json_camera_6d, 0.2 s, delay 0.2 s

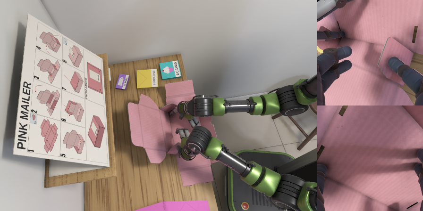R 124 80 1206, 0 50 87, 79 53 -30, 126, tips 0 -76 146, 12 75 146, -12 74 146. L 93 154 1093, -20 -16 97, -6 99 15, 53, tips 0 36 145, 12 -34 146, -12 -35 146. Base. Camera 1966, -5 -43 -90
{"right": {"position": [0.124, 0.080, 1.206], "rotation": [0.610, -0.689, 0.392, 0.793, 0.529, -0.303], "gripper": 0.126, "thumb": [0.000, -0.076, 0.146], "index": [0.012, 0.075, 0.146], "middle": [-0.012, 0.074, 0.146]}, "left": {"position": [0.093, 0.154, 1.093], "rotation": [0.979, 0.030, 0.203, -0.061, 0.987, 0.151], "gripper": 0.053, "thumb": [0.000, 0.036, 0.145], "index": [0.012, -0.034, 0.146], "middle": [-0.012, -0.035, 0.146]}, "base": [0.000, 0.000, 0.000]}

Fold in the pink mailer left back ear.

{"right": {"position": [0.125, 0.085, 1.214], "rotation": [0.610, -0.687, 0.394, 0.792, 0.525, -0.311], "gripper": 0.118, "thumb": [0.000, -0.075, 0.146], "index": [0.012, 0.065, 0.150], "middle": [-0.012, 0.074, 0.146]}, "left": {"position": [0.074, 0.136, 1.134], "rotation": [0.971, -0.060, 0.231, 0.020, 0.985, 0.170], "gripper": 0.053, "thumb": [0.000, 0.035, 0.145], "index": [0.012, -0.035, 0.146], "middle": [-0.012, -0.035, 0.146]}, "base": [0.000, 0.000, 0.000]}
